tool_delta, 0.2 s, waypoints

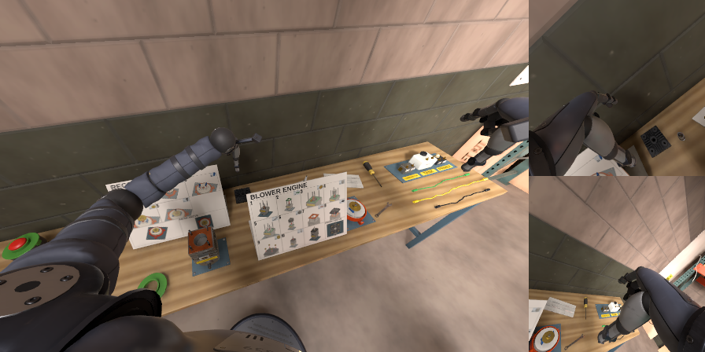R 422 213 307, 14 87 48, 23 -50 84, 70, tips 15 -13 123, 15 101 125, 6 43 74, -10 40 66, -22 39 59. L -117 481 557, 3 99 12, 16 11 -98, 96, tips 15 12 123, 24 -106 124, 7 -107 125, -10 -40 66, -21 -39 60. Base. Camera 1627, 0 72 69, 100 0 0

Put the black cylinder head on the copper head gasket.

R500500499501500501500i500504498m500500500r500500499l500500500 L500496583496500495499t500500500i499500500m499500499r500500500l500500500
